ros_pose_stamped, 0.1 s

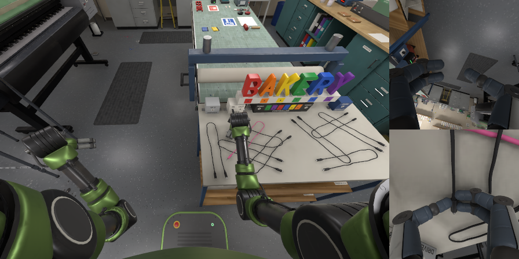R 595 -217 0, 4 8 -100, -89 46 0, 5, tips 0 -12 128, 12 10 130, -12 10 130. L 425 483 164, 48 -11 -87, -11 98 -19, 31, tips 0 25 130, 12 -24 131, -12 -24 131. Base. Head 0 55. Camera 105 1 750, 57 0 -82, 0 -100 0
right_pose: {position: {x: 0.5953, y: -0.2174, z: -0.0003}, orientation: {x: -0.520, y: 0.853, z: 0.024, w: 0.038}}
right_gripper: {position: 0.0048}
right_thumb: {thumb_x: 0.0000, thumb_y: -0.0119, thumb_z: 0.1280}
right_index: {index_x: 0.0115, index_y: 0.0097, index_z: 0.1299}
right_middle: {middle_x: -0.0115, middle_y: 0.0104, middle_z: 0.1303}
left_pose: {position: {x: 0.4253, y: 0.4827, z: 0.1641}, orientation: {x: -0.076, y: 0.964, z: -0.078, w: 0.244}}
left_gripper: {position: 0.0315}
left_thumb: {thumb_x: 0.0000, thumb_y: 0.0250, thumb_z: 0.1296}
left_index: {index_x: 0.0115, index_y: -0.0236, index_z: 0.1306}
left_middle: {middle_x: -0.0115, middle_y: -0.0236, middle_z: 0.1306}
base: {forward: 0.0000, left: 0.0000, turn_left: 0.000}
head: {pan: -0.001, tilt: 0.960}

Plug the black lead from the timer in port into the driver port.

right_pose: {position: {x: 0.5952, y: -0.2179, z: 0.0010}, orientation: {x: -0.519, y: 0.853, z: 0.025, w: 0.037}}
right_gripper: {position: 0.0000}
right_thumb: {thumb_x: 0.0000, thumb_y: -0.0077, thumb_z: 0.1264}
right_index: {index_x: 0.0115, index_y: 0.0066, index_z: 0.1287}
right_middle: {middle_x: -0.0115, middle_y: 0.0066, middle_z: 0.1287}
left_pose: {position: {x: 0.4254, y: 0.4826, z: 0.1641}, orientation: {x: -0.076, y: 0.964, z: -0.077, w: 0.244}}
left_gripper: {position: 0.0316}
left_thumb: {thumb_x: 0.0000, thumb_y: 0.0252, thumb_z: 0.1294}
left_index: {index_x: 0.0115, index_y: -0.0236, index_z: 0.1303}
left_middle: {middle_x: -0.0115, middle_y: -0.0236, middle_z: 0.1303}
